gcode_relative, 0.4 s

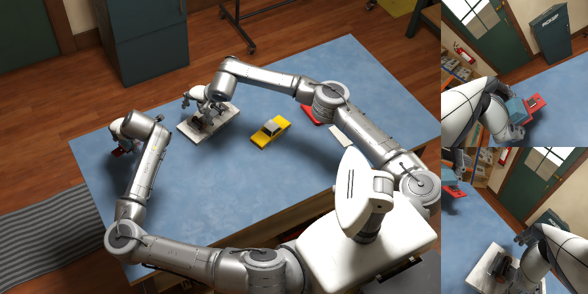R 797 85 82, 0 0 -100, 95 30 0, 104, tips 9 -10 133, 26 112 135, 7 112 136, -11 43 71. L 771 351 102, 0 0 -100, -95 -30 0, 46, tips 13 -18 134, 26 -81 136, 7 -81 136, -12 -46 60. Base. Camera -300 551 1477, 53 -27 -80, -45 -89 0

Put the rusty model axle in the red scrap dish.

T1 G91 G1 X-0.6 Y-1.7 Z0.4
T2 G91 G1 X0.2 Y-2.4 Z0.6 A0.0 B0.0 C0.0 S31.4
T2 M100 (thumb) 1.0 0.1 0.3
